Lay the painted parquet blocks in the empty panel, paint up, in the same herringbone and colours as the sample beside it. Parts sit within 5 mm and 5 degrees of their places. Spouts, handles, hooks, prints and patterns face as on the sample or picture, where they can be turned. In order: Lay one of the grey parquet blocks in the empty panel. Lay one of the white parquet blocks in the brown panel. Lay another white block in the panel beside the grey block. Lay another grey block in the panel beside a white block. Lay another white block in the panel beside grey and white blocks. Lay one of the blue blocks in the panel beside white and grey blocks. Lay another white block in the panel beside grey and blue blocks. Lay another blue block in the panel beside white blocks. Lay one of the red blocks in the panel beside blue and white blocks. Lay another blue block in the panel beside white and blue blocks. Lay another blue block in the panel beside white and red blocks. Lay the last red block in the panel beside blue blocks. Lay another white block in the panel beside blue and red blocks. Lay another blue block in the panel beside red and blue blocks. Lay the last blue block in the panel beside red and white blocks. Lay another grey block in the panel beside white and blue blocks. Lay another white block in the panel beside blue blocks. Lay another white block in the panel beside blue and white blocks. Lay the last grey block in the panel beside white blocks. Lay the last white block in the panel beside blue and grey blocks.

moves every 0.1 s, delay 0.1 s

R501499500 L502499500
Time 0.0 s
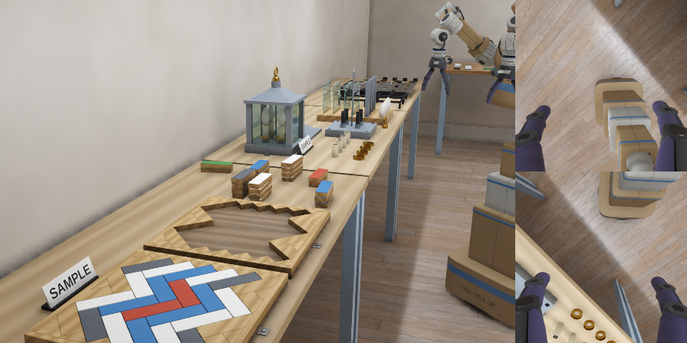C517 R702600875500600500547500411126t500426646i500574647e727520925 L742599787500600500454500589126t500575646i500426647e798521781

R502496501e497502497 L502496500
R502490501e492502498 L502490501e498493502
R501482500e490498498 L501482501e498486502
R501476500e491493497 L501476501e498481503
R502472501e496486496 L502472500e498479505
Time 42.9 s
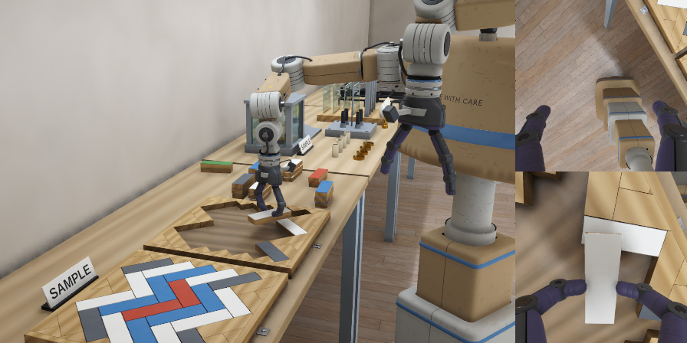C517 R508643607501600501551500414032t500475630i500524631e523552653 L571578489500600500444500583126t500575646i500426647e627500489

R504505471500507500500
R503507483500504501500
R502507493
R502503498
hold
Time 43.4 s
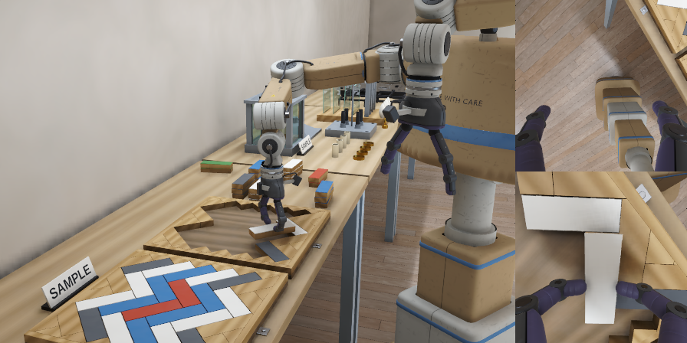C517 R509647593500600501541500409032t500475630i500524631e522553639 L571578489500600500444500583126t500575646i500426647e627500489

hold
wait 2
R501498501
hold
R502498501
hold
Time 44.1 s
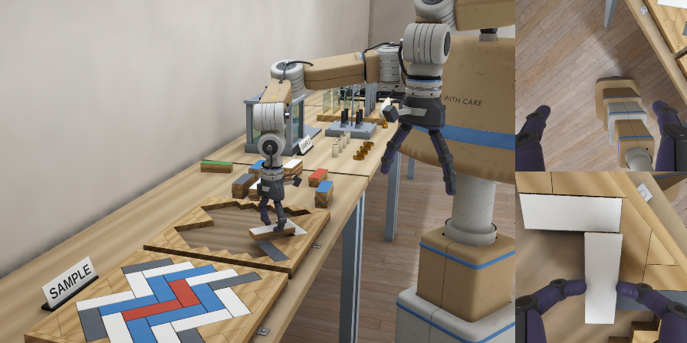C517 R509648593500600500541500409032t500475630i500524631e522553639 L571578489500600500444500583126t500575646i500426647e627500489

hold
hold
R501500500
R501502500
R501503500
R501503500
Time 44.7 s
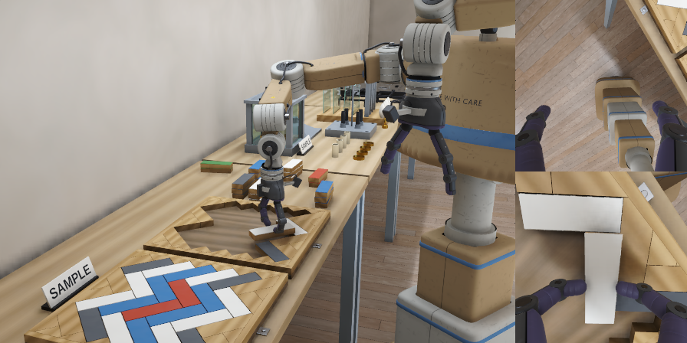C517 R509648594500600500541500409032t500475630i500524631e522554639 L571578489500600500444500583126t500575646i500426647e627500489

R502503500
R502503500
R502503500
R502503500
R503503499
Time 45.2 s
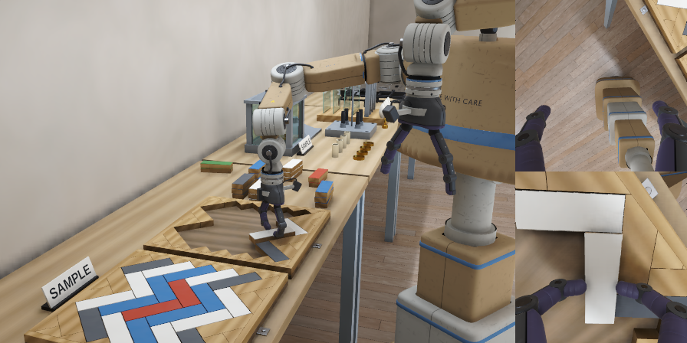C517 R509651594500600500541500409032t500475630i500524631e523556638 L571578489500600500444500583126t500575646i500426647e627500489

R503503499
R502502500
hold
hold
Rt500507497i500489496
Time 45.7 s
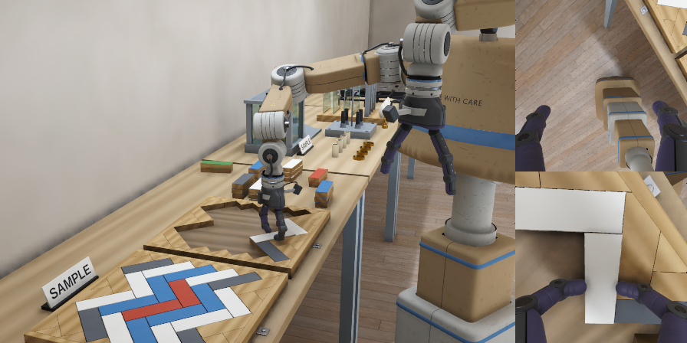C517 R509653593500600500541500409032t500475630i500524631e523557638 L571578489500600500444500583126t500575646i500426647e627500489

Rt500503499i500496499
R502498500t500499500i500501500
Rt500497500i500503500
Rt500494501i500506500
Rt500494500i500506500
hold
Rt500499499i500503500
